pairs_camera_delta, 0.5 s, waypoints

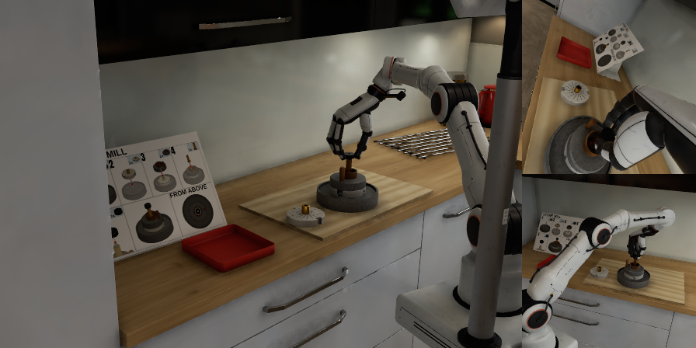R 285 -67 2090, -1 94 33, -99 5 -15, 24, tips 29 47 175, 29 93 178, 5 91 177, -18 87 173, -39 90 155. Base. Camera 783, 0 -95 -32

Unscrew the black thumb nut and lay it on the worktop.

position x=-1 y=-1 z=-1 rotation rx=-0.8 ry=-6.7 rz=-2.7 grip=-14 thumb thumb_x=-9 thumb_y=+27 thumb_z=-11 index index_x=-1 index_y=-20 index_z=-6 middle middle_x=+1 middle_y=-10 middle_z=-4 ring ring_x=+0 ring_y=+0 ring_z=+0 little little_x=+0 little_y=+0 little_z=+0
